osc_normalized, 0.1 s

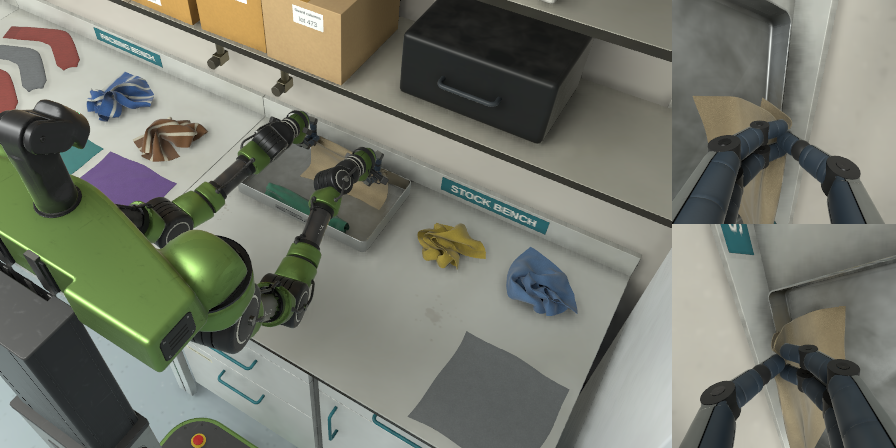R 835 -96 135, 64 0 -76, -76 12 -64, 0, tips 0 -8 145, 12 5 146, -12 2 146. L 861 128 135, 64 0 -77, 77 2 64, 0, tips 0 2 144, 12 -5 146, -12 -2 146. Base. Camera -282 -699 1437, 53 35 -77, 54 -84 -1

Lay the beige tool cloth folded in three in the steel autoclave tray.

[0.033, 0.000, -0.030, 0.000, 0.000, 0.000, 1.00, 0.000, 0.000, 0.000, 0.000, 0.000, 0.000, 0.000, 0.000, 0.000, 0.020, -0.002, -0.032, 0.000, 0.000, 0.000, 1.00, 0.000, 0.000, 0.000, 0.000, 0.000, 0.000, 0.000, 0.000, 0.000, 0.000, 0.000, 0.000]
